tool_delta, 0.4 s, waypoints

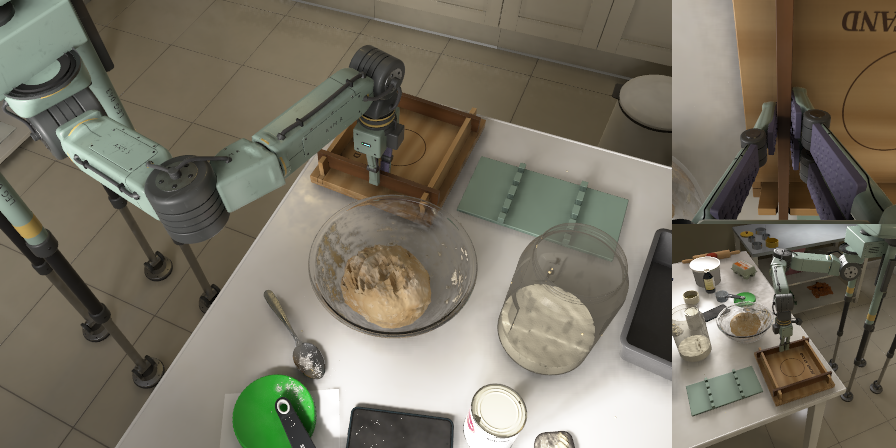R 25 857 742, 0 100 0, 47 0 88, 9. Base. Camera 912, -5 81 59, 100 6 0

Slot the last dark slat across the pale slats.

R498500503500500501491 B500500500
